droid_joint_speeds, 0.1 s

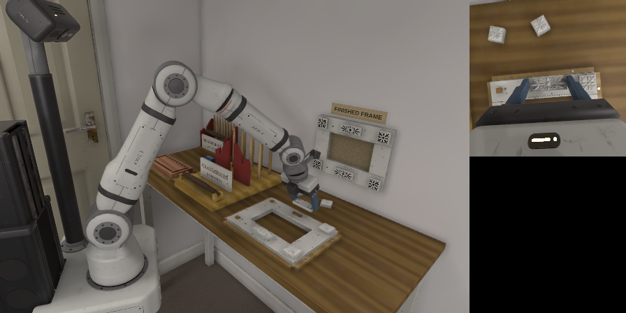R joints 2 22 105 21 31 -42, 652 23 73, 39 17 -90, 41 -91 0, 75. Torso joints 364. Base. Camera 184 -736 564, 26 89 -36, 96 -28 2

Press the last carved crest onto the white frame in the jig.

[-0.06, -0.12, 0.22, 0.02, -0.16, -0.01, 0.41, 0.000, 0.000, 0.000, 0.00]
